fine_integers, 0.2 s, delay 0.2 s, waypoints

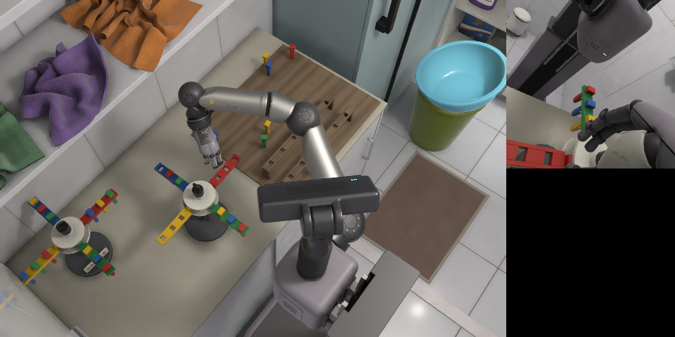R 460 -116 1045, 0 0 -100, -85 53 0, 24, tips 13 21 104, 20 58 105, 5 57 105, -8 34 55. Base. Camera -102 329 2282, 32 -35 -88, -78 -63 -4
46008,-11560,104544,-15282,27406,11,2358,1306,2104,10400,1982,5785,10498,540,5659,10515,-837,3376,5512,0,0,0

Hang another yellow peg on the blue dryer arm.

47777,-26046,98893,-20038,24241,80,2592,1245,1992,10440,2033,5845,10548,543,5889,10560,-836,3337,5438,1,24,1
